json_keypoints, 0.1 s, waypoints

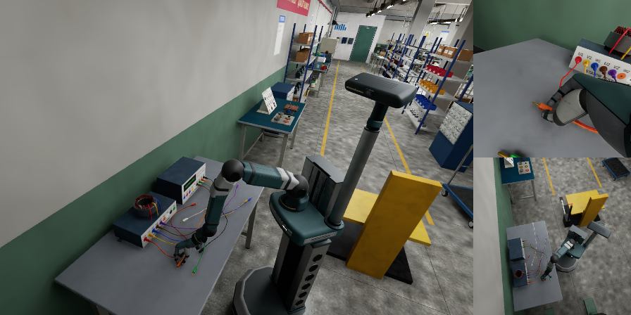R 623 -43 14, 27 36 -90, 78 -63 -2, 2, tips 16 34 124, 16 60 125, 6 43 74. Base. Camera 698 741 1108, -33 -79 -51, -94 34 8
{"arm": {"points": [590.6, -86.1, 122.0, 613.9, -36.4, 14.7, 631.4, -50.5, 14.3], "thumb": [15.6, 34.3, 124.1], "index": [15.7, 60.4, 125.0], "middle": [6.3, 43.2, 74.0]}, "base": [0.0, 0.0, 0.000]}

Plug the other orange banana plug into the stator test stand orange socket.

{"arm": {"points": [591.4, -83.9, 122.1, 615.2, -35.0, 14.7, 631.4, -48.1, 14.3], "thumb": [14.3, 34.7, 124.3], "index": [15.7, 60.9, 125.2], "middle": [6.2, 43.3, 74.8]}, "base": [0.3, 0.0, -0.001]}
